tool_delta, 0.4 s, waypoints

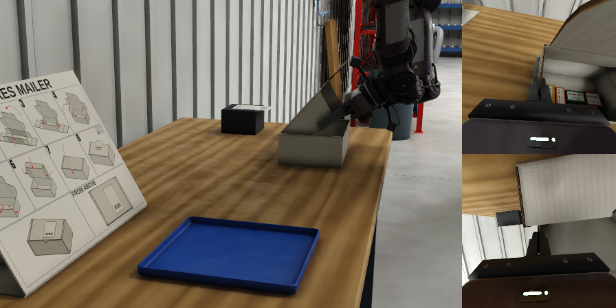R 280 293 1743, -92 31 25, -28 -3 -96, 2. L 227 291 1535, -80 57 19, 21 -3 98, 2. Base. Camera 400, 0 23 97, 100 0 0

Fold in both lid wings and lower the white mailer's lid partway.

R500501500500500500498 L500499500499500499538 B500500500
